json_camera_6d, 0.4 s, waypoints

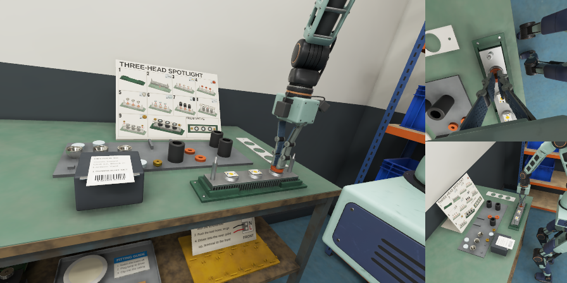R 189 54 594, -15 93 33, 43 36 -83, 9. Base. Camera 291, 15 -93 -33
{"arm": {"position": [0.189, 0.054, 0.594], "rotation": [0.889, -0.014, 0.457, 0.431, 0.361, -0.827], "gripper": 0.009}, "base": [0.000, 0.000, 0.000]}

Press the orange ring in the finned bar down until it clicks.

{"arm": {"position": [0.188, 0.065, 0.598], "rotation": [0.889, -0.014, 0.457, 0.431, 0.361, -0.827], "gripper": 0.009}, "base": [0.000, 0.000, 0.000]}
